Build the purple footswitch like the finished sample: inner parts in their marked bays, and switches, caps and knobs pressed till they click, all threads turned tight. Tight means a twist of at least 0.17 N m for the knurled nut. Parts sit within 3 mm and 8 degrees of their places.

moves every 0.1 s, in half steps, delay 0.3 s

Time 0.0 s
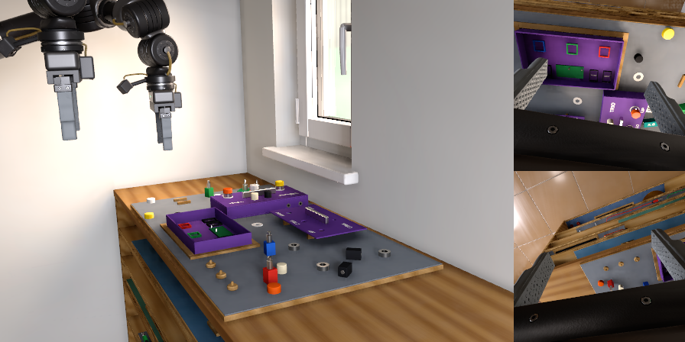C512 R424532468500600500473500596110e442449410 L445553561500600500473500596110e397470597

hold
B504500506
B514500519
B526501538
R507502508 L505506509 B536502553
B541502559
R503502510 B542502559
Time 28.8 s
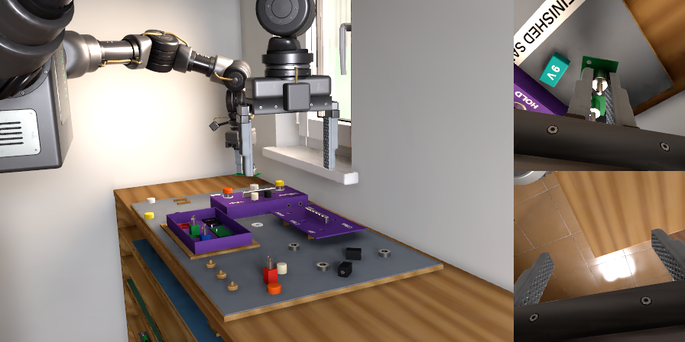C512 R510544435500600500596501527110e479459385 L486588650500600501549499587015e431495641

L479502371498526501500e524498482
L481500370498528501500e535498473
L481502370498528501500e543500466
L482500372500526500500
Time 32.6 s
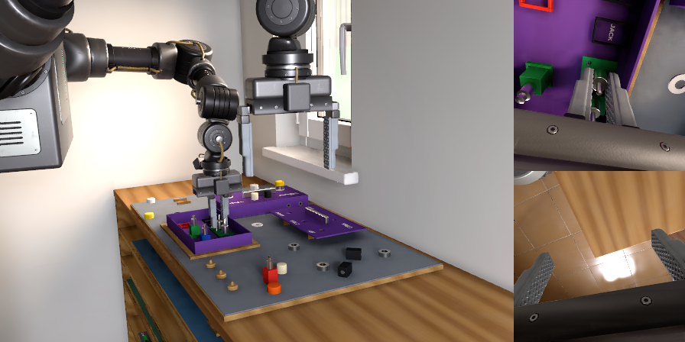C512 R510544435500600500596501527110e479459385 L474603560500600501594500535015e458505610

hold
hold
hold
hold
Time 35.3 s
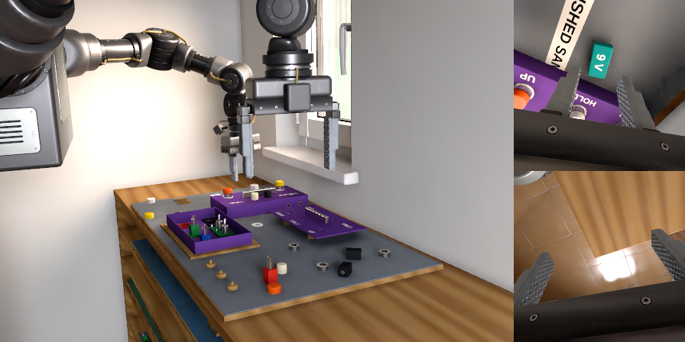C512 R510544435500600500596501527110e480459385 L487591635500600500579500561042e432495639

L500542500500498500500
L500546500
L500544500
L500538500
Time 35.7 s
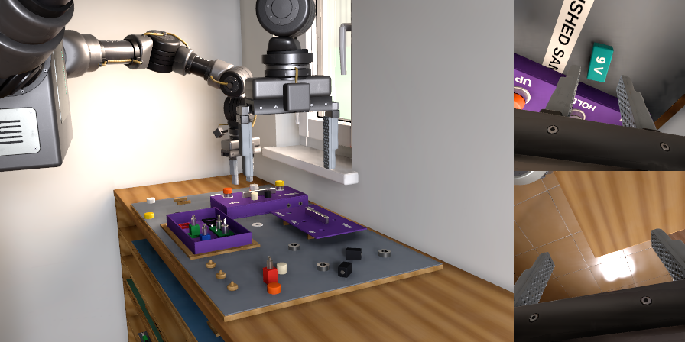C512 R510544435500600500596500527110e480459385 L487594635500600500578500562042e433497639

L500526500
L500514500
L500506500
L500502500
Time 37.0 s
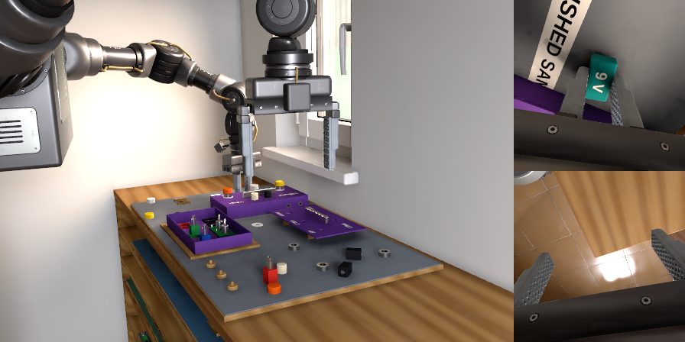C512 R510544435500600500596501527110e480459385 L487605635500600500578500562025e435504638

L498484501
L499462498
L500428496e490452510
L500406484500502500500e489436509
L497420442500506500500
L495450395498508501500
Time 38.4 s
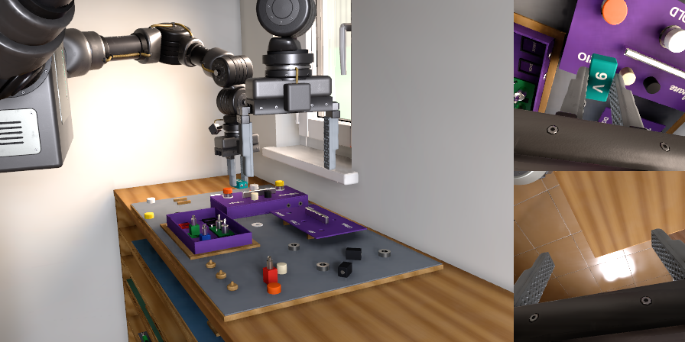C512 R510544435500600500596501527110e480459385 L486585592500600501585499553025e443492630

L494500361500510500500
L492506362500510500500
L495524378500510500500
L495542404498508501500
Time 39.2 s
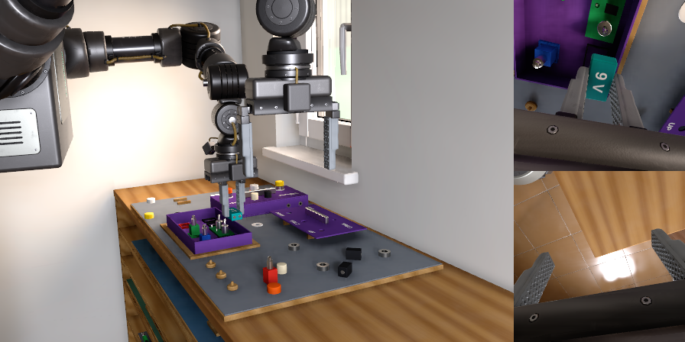C512 R510544435500600500596500527110e480459385 L484591539499600500591500541025e466495593

hold
hold
L501512502e502500496
L501526502
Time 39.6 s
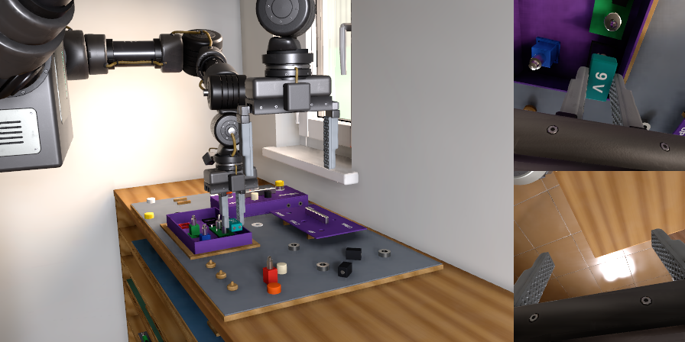C512 R510544436500600500596500527110e480459385 L484596538500600500592500540025e467499590

L498528501
L498524501
L500518500
L500514500
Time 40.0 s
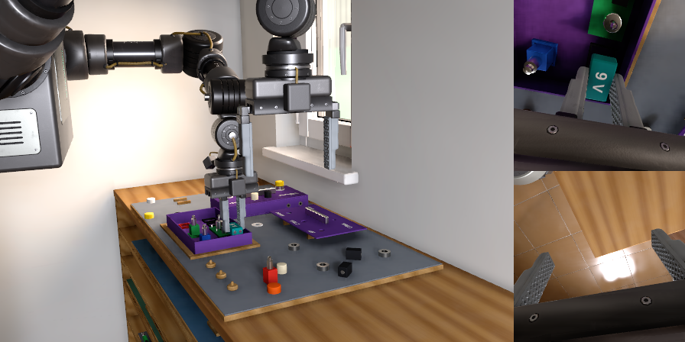C512 R510544435500600500596500527110e480459385 L484599538500600500592500540025e467500589

L500512500
L500510500
L498510501
hold
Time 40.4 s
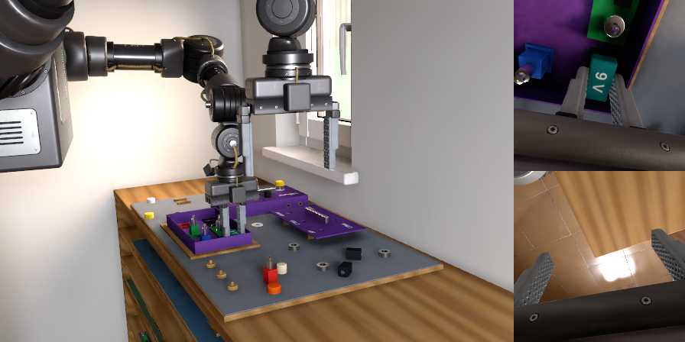C512 R510544435500600500596500527110e480459385 L484602538500600500592500540025e467503589

hold
L497506499
L496504498
L498502497
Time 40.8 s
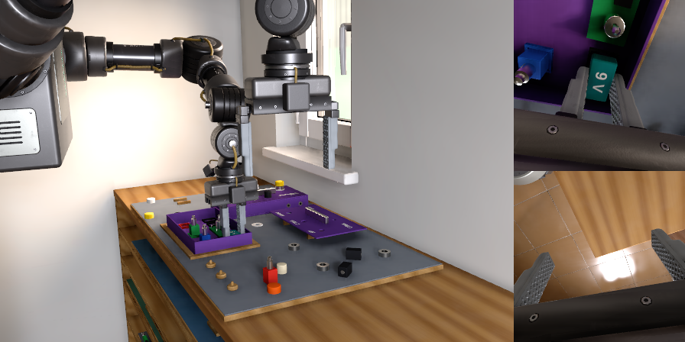C512 R510544435500600500596500527110e480459385 L484602538501600499592500540025e467504589

hold
L502502499
hold
L501502502
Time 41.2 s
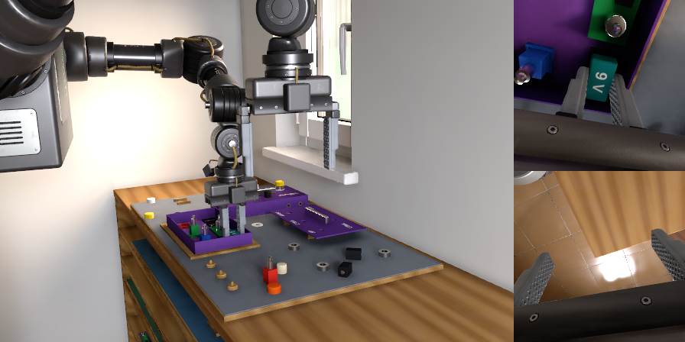C512 R510544435500600500596501527110e480459385 L484602538501600500591500540025e467504589

L502502503
L500502504
L499502505
hold
L498502504
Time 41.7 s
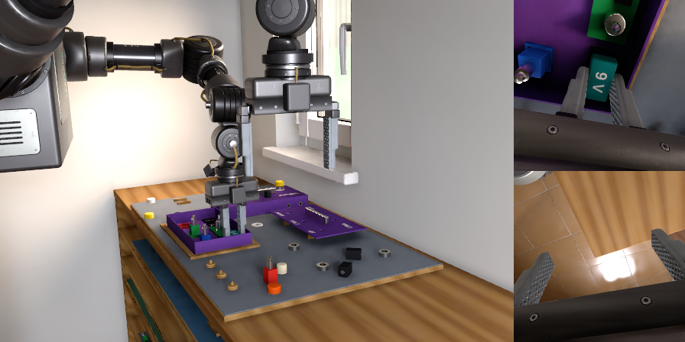C512 R510544435500600500596500527110e480459385 L484602538500600499592500540025e467504589

L497502502
hold
L498500497
hold
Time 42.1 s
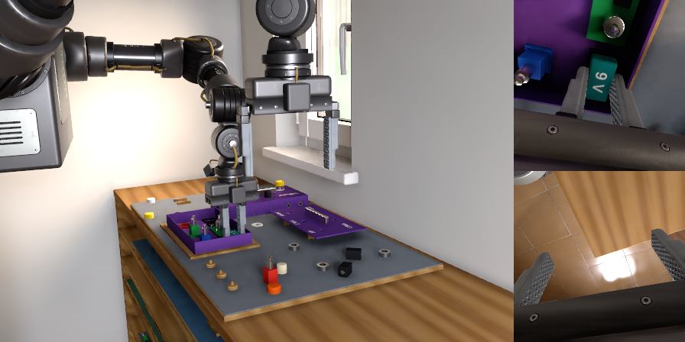C512 R510544435500600500596500527110e479459385 L484603538500600500592500540025e467504589

L501500497
L503500501
hold
hold
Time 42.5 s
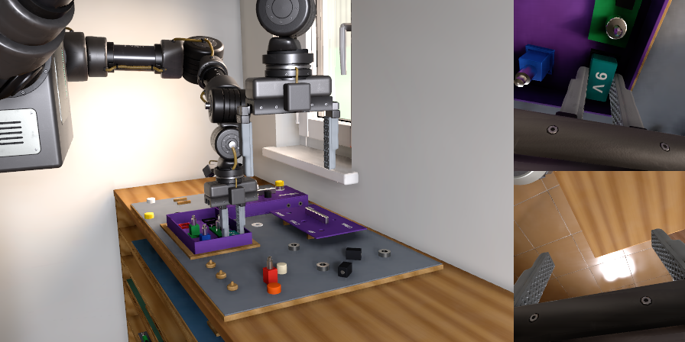C512 R510544435500600500596500527110e480459385 L484603538500600500592500540025e467504589

hold
L500502500
L500506500
hold
hold
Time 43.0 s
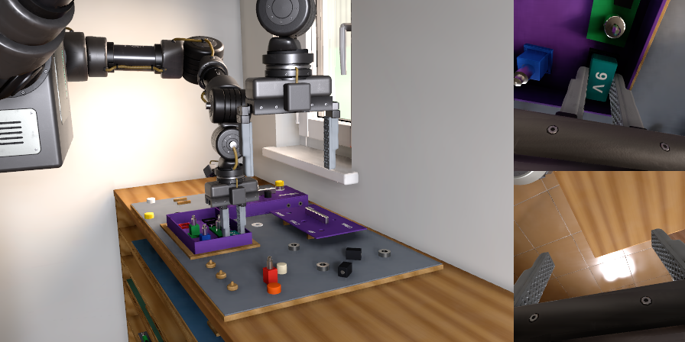C512 R510544435500600500596500527110e480459385 L484603538500600500592500540025e467504589

L500502500500500500510
L500502500500500500505
hold
hold
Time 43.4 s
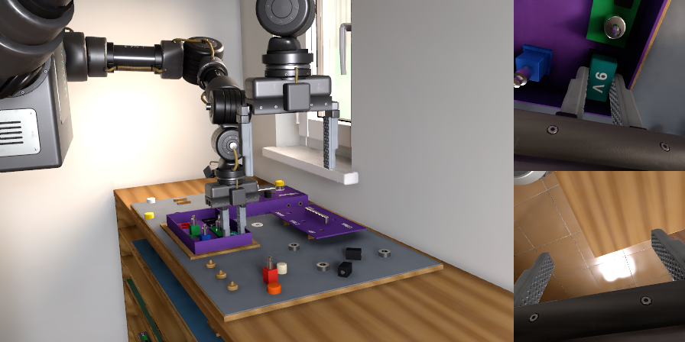C512 R510544435500600500596500527110e480459385 L484603538500600500592500540025e467505589

hold
hold
hold
L500486500
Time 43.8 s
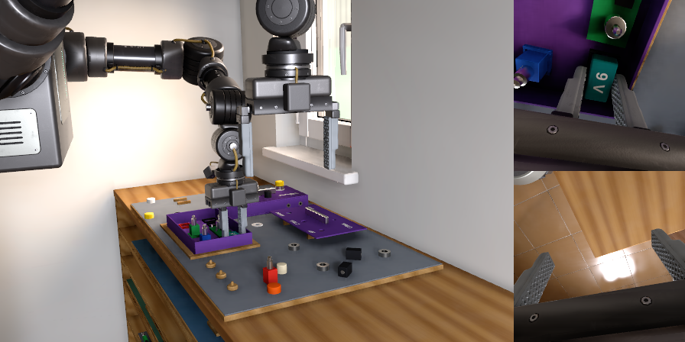C512 R510544435500600500596501527110e480459385 L484604538500600500592500540030e467505588

L500466500
L500440500
L500424500
L500432500
L498454501e498460504
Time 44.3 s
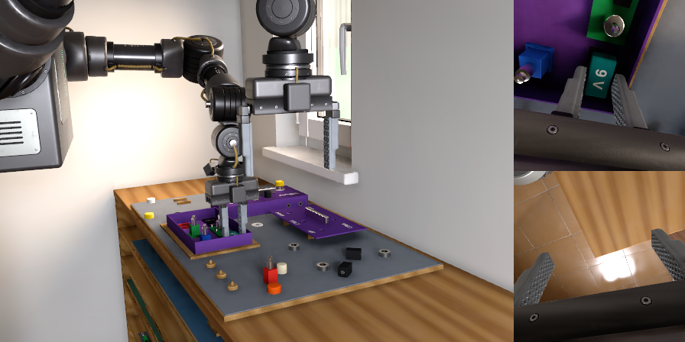C512 R510544435500600500596501527110e480459385 L484601538500600500592500540030e467503589

L498478501
L500492500
hold
hold
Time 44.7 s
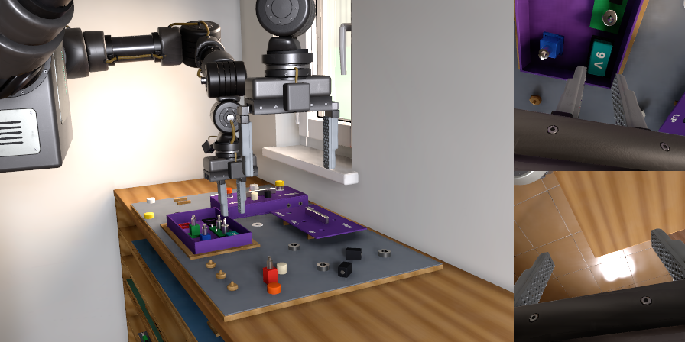C512 R510544435500600500596500527110e480459385 L484588538501600500592500540030e467493591

hold
B500500504
B500500516
L501500502 B500500532
R501500506 L500500504 B500500548
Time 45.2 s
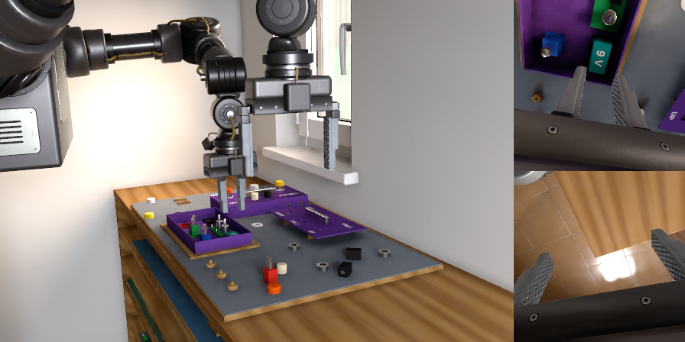C512 R510544435500600500596501527110e480459385 L484587538500600500592500540030e467492590

L500500507 B500500559
B500500566
R499498503 B500500567
B500500565
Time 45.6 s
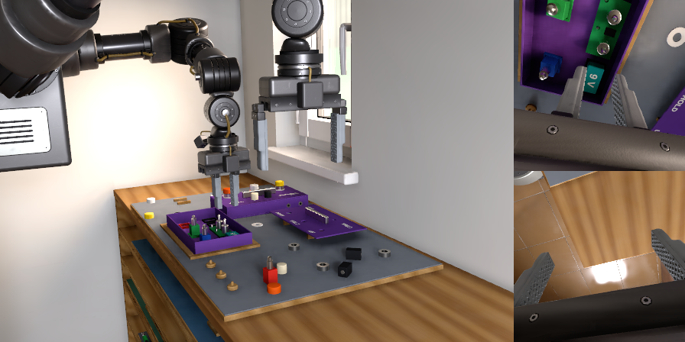C512 R516544450500600500593500537110e489459395 L479587550500600500587500550030e458492598

B500500559
B500500549
B500500534
R498500497 B500500517
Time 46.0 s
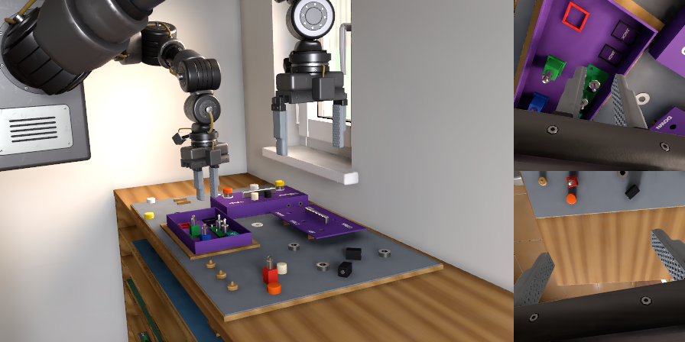C512 R523544480500600499584501555110e507459420 L466587570500600500575500566030e436492612

hold
R500500493 L501500495
hold
L500500500
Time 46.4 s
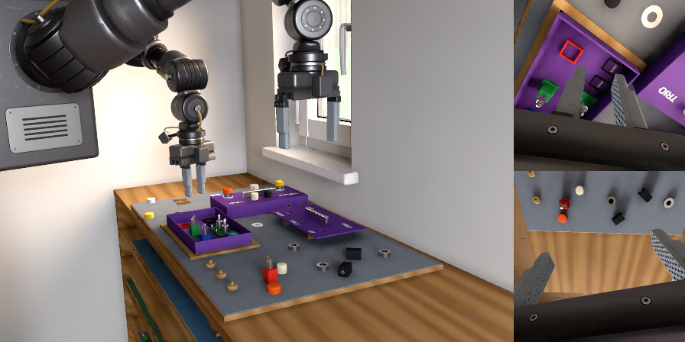C512 R523544493500600499578501562110e515459435 L459587577500600500569500573030e423492618

hold
hold
hold
hold
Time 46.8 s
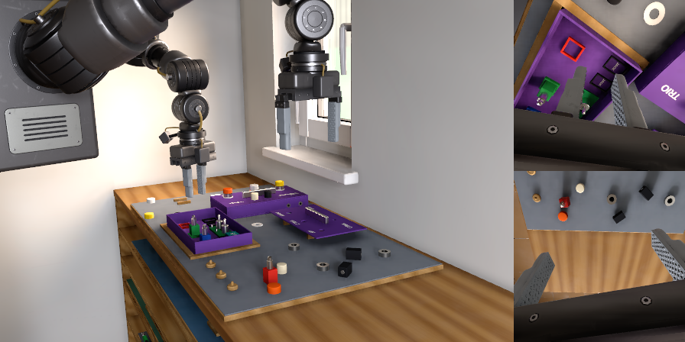C512 R523544492500600500579501562110e514459434 L459587577500600500569500573030e423492618

R495512499500502500460 L500486500
R488526495500502500460 L498468501
R479552491500504500460 L494438506e489440502
R469574486500508500500 L489412513e479408503
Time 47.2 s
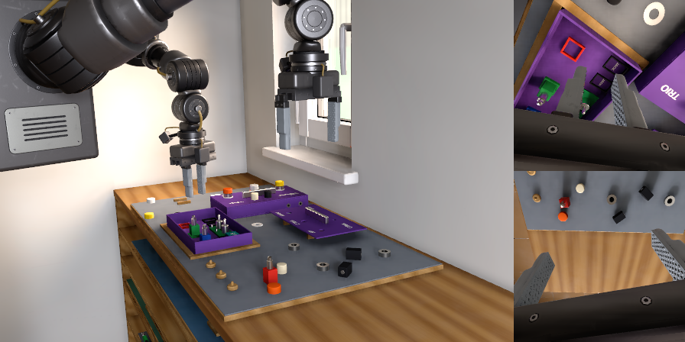C512 R523544492500600500579500562110e514459434 L459587576500600500569500572030e423492618

R460596482500510500460 L481392523e461402516
R453608479502512499460 L472384535e444410527
R450612481502512499470e524582498 L457390550e429404529
R447610480500512500500e523590500 L447400565e414406531
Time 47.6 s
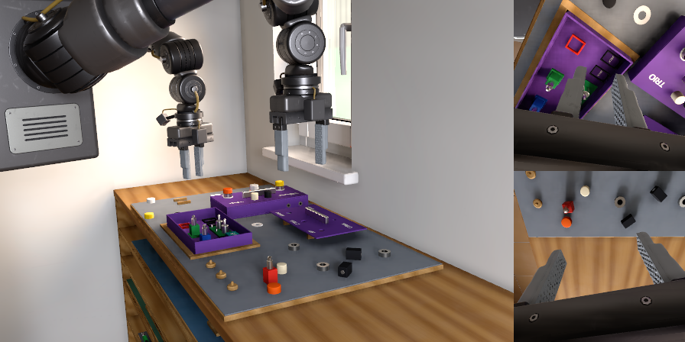C512 R518556490500600499581501558073e517464433 L458573578501600500569499572030e421481618

R451600480500510500500e518590499 L436420576e402430543
R458586483502508499500e512576500 L427438586e394458552
R472560488502506499500 L420464594e391482556
R484536496500504500500 L417486601e390500557
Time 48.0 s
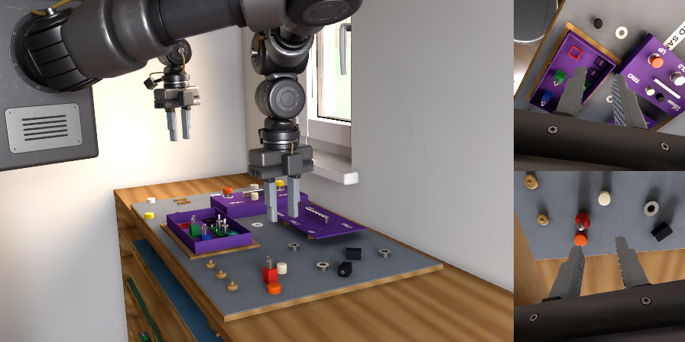C512 R508579485500600499586500551036e521480434 L449551589501600500569499572030e406461624

R493516500 L416498602e391500547
L415500604e388492534
L416500602e389498527
L417500596
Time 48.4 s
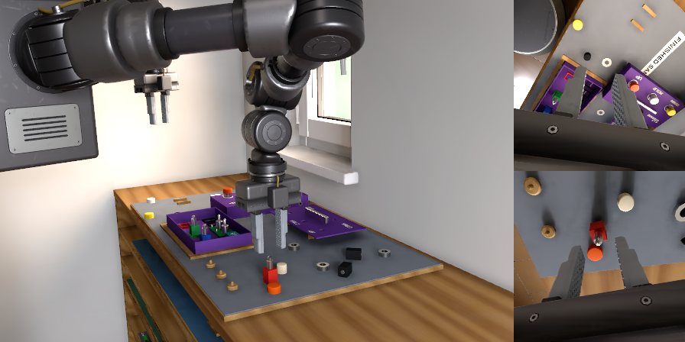C512 R503591483500600500588500548036e523491435 L431544611501600500569500572030e378456638

L426502589
L435504579
L456508555
L474510531
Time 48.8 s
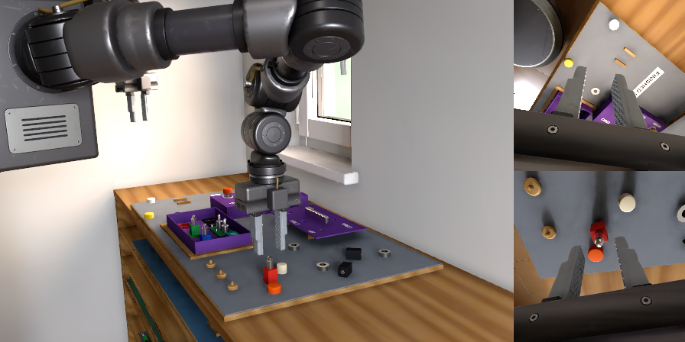C512 R503591483500600500588500548036e523492435 L415544629501600500569500572030e360457642

L491508512
L499502503501500502500
hold
L500500500
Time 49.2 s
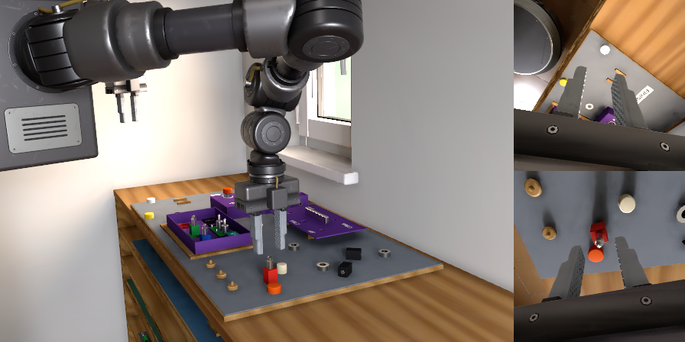C512 R503591483500600500588500548036e523491435 L407546639501600500569500572030e348462645

hold
R500506500
R500518500500498500500
R500534500e501538495
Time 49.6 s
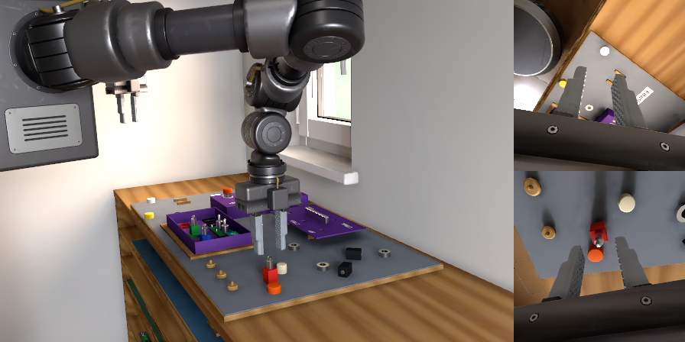C512 R503591483500600500588500548036e523491435 L407546639500600500569500572030e348462645

R500544500500498500500e500548496 Le501494497
R502546499502498499500e501538497
R500540500e500526504
R499530498
